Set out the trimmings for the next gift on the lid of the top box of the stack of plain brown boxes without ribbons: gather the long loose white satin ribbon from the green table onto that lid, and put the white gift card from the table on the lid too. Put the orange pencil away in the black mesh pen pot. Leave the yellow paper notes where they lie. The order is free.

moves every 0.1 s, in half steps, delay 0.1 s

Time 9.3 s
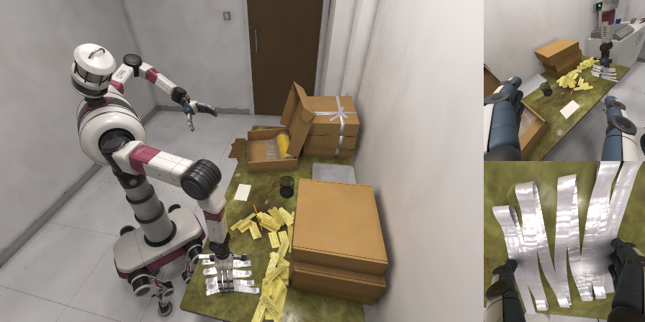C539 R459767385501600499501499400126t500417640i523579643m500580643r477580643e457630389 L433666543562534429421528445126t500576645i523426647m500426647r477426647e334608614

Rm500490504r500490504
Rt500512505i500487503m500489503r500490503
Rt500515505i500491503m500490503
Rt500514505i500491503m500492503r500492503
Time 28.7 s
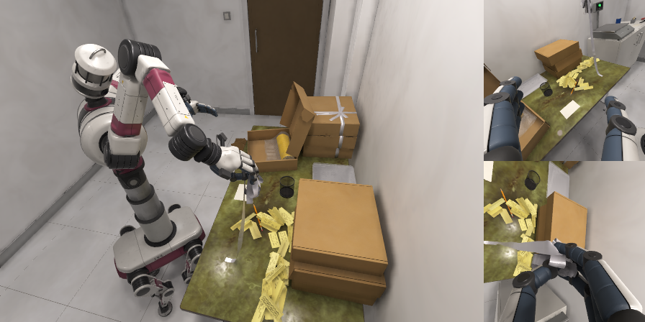C539 R497622391567570526573432495000t500493642i523493643m500508650r477494643e419552439 L433665542562534429421528445126t500576645i523426647m500426647r477426647e334608614

R545370505512504463500e482492509
R555372503509506464500e495500515
R567378505506508465500e501504516
R579386508504512466500
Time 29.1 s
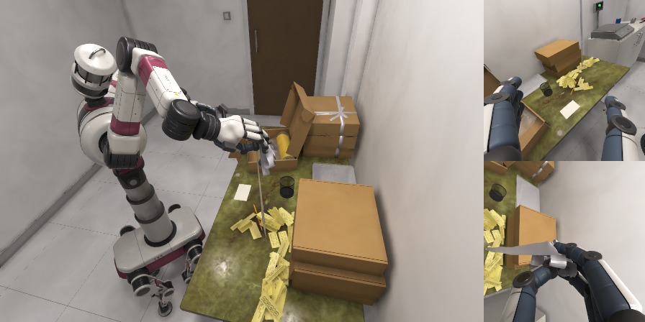C539 R511592393584547527552415487000t500493642i523493643m500508650r477494643e418552442 L433666542562534429421528445126t500576645i523426647m500426647r477426647e334608614

R589394509503516468500
R596398510502518470500
R602404511499520470500
R605406510498522472500
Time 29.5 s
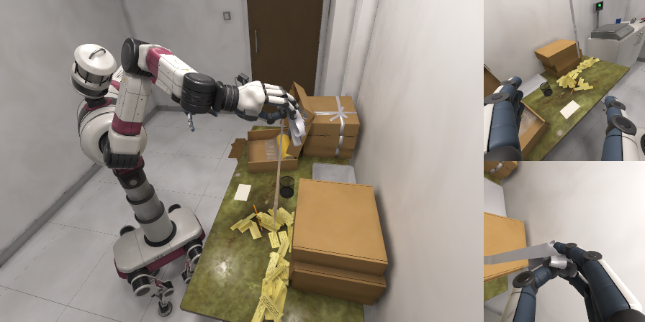C539 R528573395593531517534408482000t500493642i523493643m500508650r477494643e422555445 L433665542562534429421528445126t500576645i523426647m500426647r477426647e334608614

R605408510498522472500
R603412509498520472500
R595418507499518475500e544526484
R586426507500518478500e544528480
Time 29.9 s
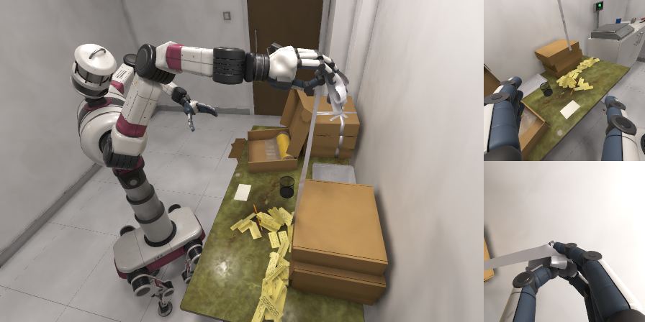C539 R552552397599514503514403480000t500493642i523493643m500508650r477494643e431561443 L433666542562534429421528445126t500576645i523426647m500426647r477426647e334608614

R573434505499516479500
R563444505498514481500
R548456502499512484500
R538468499499508488500
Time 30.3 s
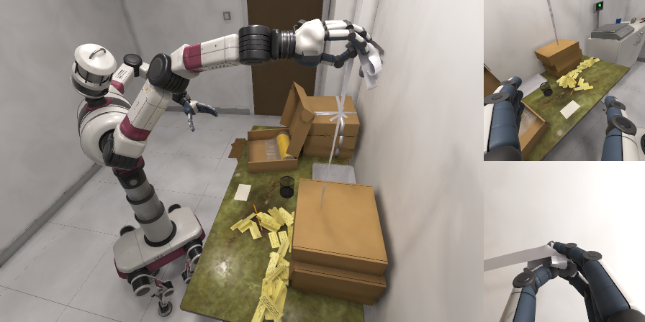C539 R563542398600504495503402480000t500493642i523493643m500509650r477494643e440567438 L433666542562534429421528445126t500576645i523426647m500426647r477426647e334608614

R526476497500506491500
R517484497
R509490500
hold
